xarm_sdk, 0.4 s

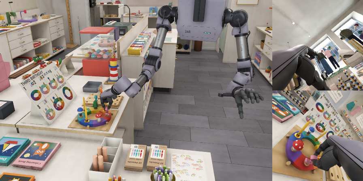R 534 -423 84, -15 -11 -98, 2 -99 11, 1, tips 14 34 124, 21 56 126, 5 45 64, -12 42 57, -28 39 52. L 602 333 269, 84 29 -45, -42 -16 -89, 96, tips 15 12 123, 26 -105 124, 5 -106 125, -16 -106 122, -40 -102 103. Base. Camera 1654 290 779, -83 -38 -41, -42 91 -1
right.set_servo_cartesian([534.1, -422.6, 83.9, 173.6, 8.8, 0.0])
right.set_gripper_position(7)
right.move_thumb(14.5, 34.4, 124.3)
right.move_index(21.2, 55.7, 126.1)
right.move_middle(5.0, 44.6, 64.5)
right.move_ring(-11.7, 41.8, 57.1)
right.move_little(-27.6, 39.4, 52.4)
left.set_servo_cartesian([601.8, 333.3, 269.4, -116.7, -0.8, -70.3])
left.set_gripper_position(850)
left.move_thumb(15.0, 12.0, 123.1)
left.move_index(25.9, -105.4, 124.4)
left.move_middle(5.0, -106.2, 125.3)
left.move_ring(-16.1, -106.3, 121.7)
left.move_little(-39.7, -102.0, 103.2)
base.move(0.0, 0.0, 0.0)

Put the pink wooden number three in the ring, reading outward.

right.set_servo_cartesian([533.8, -422.6, 75.6, 173.6, 8.8, 0.0])
right.set_gripper_position(3)
right.move_thumb(16.0, 38.4, 123.4)
right.move_index(20.7, 51.2, 124.6)
right.move_middle(5.0, 44.6, 64.4)
right.move_ring(-11.5, 41.5, 57.8)
right.move_little(-27.2, 38.7, 53.0)
base.move(-0.1, -0.1, 0.0)
